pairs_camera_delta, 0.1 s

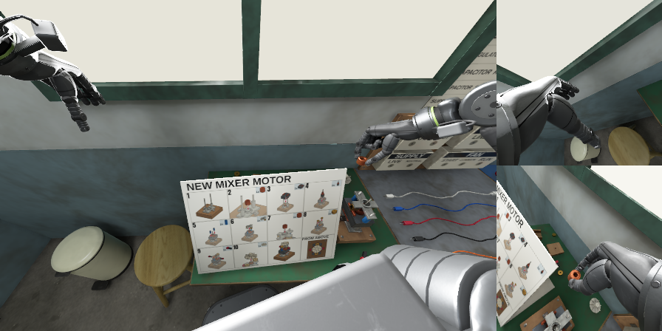R 291 -18 417, -20 78 60, -52 -60 61, 7, tips 13 26 104, 13 53 106, 6 38 52, -9 35 48, -18 35 43. L -306 -105 323, 0 67 75, 31 71 -63, 81, tips 13 10 103, 18 -89 104, 3 -90 105, -11 -90 102, -24 -88 86. Base. Camera 1391, 0 -66 -75

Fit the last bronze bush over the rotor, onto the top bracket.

R: position x=+51 y=+49 z=+3 rotation rx=+1.9 ry=-8.4 rz=-7.9 grip=-7 thumb thumb_x=+1 thumb_y=+12 thumb_z=-4 index index_x=+2 index_y=-12 index_z=-4 middle middle_x=+0 middle_y=+0 middle_z=+0 ring ring_x=+0 ring_y=+0 ring_z=+0 little little_x=+0 little_y=+0 little_z=+0 | L: position x=+0 y=+0 z=+0 rotation rx=+0.0 ry=-0.1 rz=+0.0
